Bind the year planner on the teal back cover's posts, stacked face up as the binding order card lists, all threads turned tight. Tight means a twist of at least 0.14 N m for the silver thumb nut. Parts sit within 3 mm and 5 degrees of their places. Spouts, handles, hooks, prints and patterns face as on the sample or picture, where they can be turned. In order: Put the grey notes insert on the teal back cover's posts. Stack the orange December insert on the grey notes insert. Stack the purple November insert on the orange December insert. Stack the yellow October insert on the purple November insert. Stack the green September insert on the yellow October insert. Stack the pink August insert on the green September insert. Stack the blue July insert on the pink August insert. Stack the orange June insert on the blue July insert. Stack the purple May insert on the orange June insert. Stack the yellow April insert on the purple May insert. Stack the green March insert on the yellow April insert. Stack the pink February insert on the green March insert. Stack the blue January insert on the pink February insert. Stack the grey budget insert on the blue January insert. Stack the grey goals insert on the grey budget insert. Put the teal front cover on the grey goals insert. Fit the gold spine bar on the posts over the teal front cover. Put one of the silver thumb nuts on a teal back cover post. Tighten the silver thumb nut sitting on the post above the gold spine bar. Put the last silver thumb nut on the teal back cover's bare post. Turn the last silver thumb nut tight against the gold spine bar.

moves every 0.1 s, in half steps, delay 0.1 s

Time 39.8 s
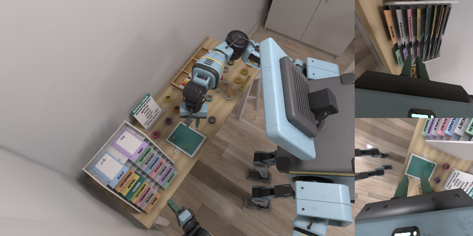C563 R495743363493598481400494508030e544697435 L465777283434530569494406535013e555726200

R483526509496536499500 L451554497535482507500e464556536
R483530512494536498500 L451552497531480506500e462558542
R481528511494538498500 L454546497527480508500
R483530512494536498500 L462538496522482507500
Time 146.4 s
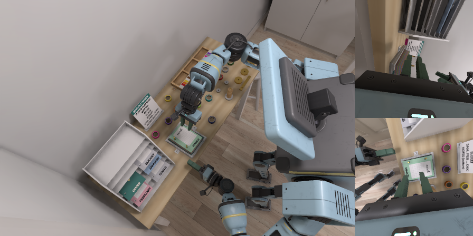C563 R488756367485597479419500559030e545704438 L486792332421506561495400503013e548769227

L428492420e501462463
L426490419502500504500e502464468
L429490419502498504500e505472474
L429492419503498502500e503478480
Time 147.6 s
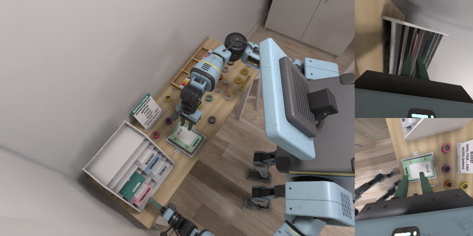C563 R488756367485597479419500559030e545704438 L440787288419499559500400500013e543753218

hold
hold
L487506510
L474510517
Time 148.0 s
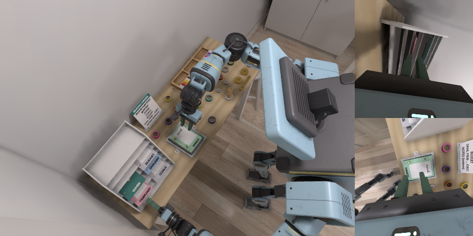C563 R488756367485597479419500559030e545704438 L439787287419499559500400500013e542753219

L469506524
L471502521
L483500512
hold
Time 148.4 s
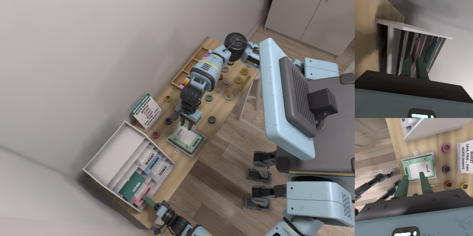C563 R488756367485597479419500559030e545704438 L433788292419499559500400499013e537754225

L500500500
L500500500500500500496
hold
L500500500500500500496
L500498500500500500497
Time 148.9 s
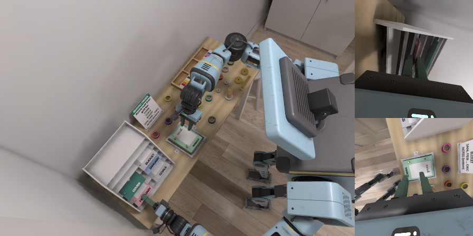C563 R488756367485597479419500559030e545704438 L432788292419500559500400500008e537755226

hold
L500500500
L500500500500500500497
hold
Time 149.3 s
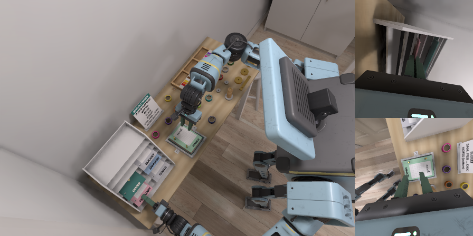C563 R488756367485597479419500559030e545704438 L432788292419500559500400500002e537754226

L501500498
L511500493500500500504
L525500481
L547498466
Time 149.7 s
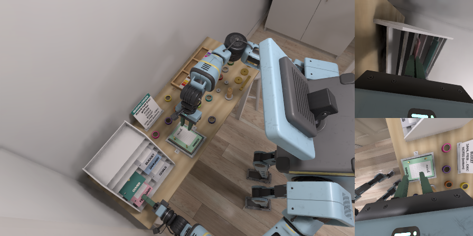C563 R488756367485597479419500559030e545704438 L433788291419500559500400500002e537754225

L567496451
L581496439e557470430
L586496436e558460433
L588496440
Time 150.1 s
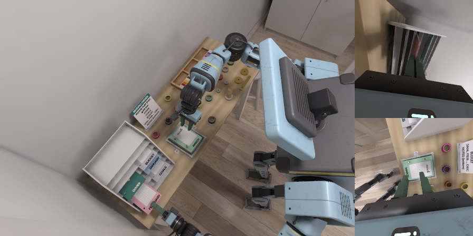C563 R488756367485597479419500559030e545704438 L446788282419500559500400500002e547751213

L588494447
L588496475
L585494511
L583494543
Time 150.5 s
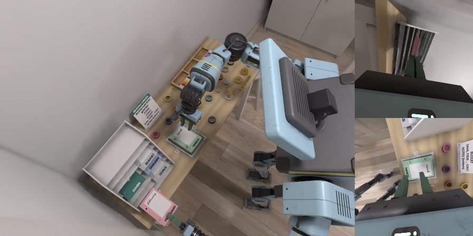C563 R488756367485597479419500559030e545704438 L466787271419500559500400500002e560742201

L584492561
L585494570500498500500
L584494568e503512502
L584494568
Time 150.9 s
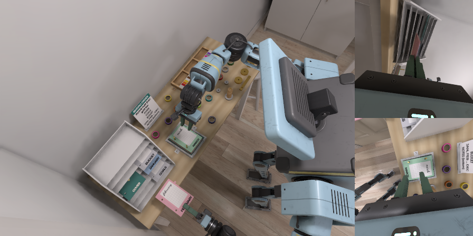C563 R488756367485597479419500559030e545704438 L484785283419500558500400500002e565742199

L582492570
L582494574
L576494578
L563496585
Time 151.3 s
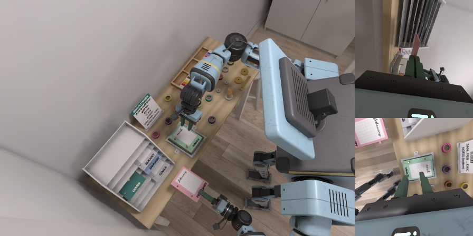C563 R488756367485597479419500559030e545704438 L502784299419500558500400500002e565748201

L545498594500500500500
L521500603e472582572
L497502607
L476502605
